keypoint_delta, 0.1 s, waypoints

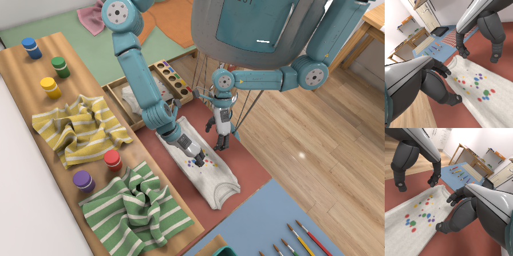R 77 749 348, 11 98 14, 79 0 -62, 63, tips 15 8 124, 21 86 125, 4 86 125. L 159 750 413, -16 98 -7, -40 0 92, 63, tips 15 -8 124, 21 -86 126, 4 -86 125. Base. Camera 866, 10 85 52, 99 -11 0

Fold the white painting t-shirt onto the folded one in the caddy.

R499536501498500502503500493t500500500i500500500m500500500 L500536500500500505502499496t500500500i500500500m500500500 B500500500
